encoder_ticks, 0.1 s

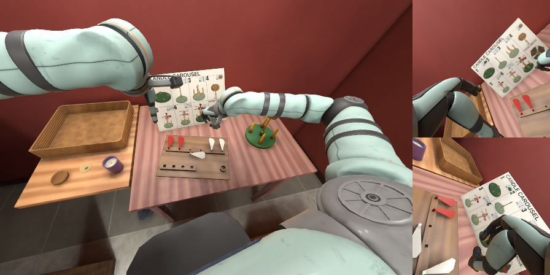R joints 61 68 -60 116 71 -69 64, 505 -202 155, 1 -5 -100, 92 39 -1, 8, tips 15 25 91, 15 54 92, 5 37 62. L joints 106 41 -72 110 106 -112 128, 468 -2 335, 0 0 -100, -100 0 0, 81, tips 13 10 103, 18 -89 104, 3 -90 105. Torso joints 247. Camera 131 -30 605, 55 -24 -80, -35 -94 4
2738,2826,1364,3369,2858,1264,2771,8,15,25,91,15,54,92,5,37,62,3259,2514,1231,3304,3249,774,3510,81,13,10,103,18,-89,104,3,-90,105,247

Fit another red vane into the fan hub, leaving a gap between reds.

2752,2735,1343,3318,2844,1289,2683,9,15,25,91,15,54,92,5,36,62,3258,2514,1231,3305,3248,774,3510,81,13,10,103,18,-89,104,3,-90,105,247
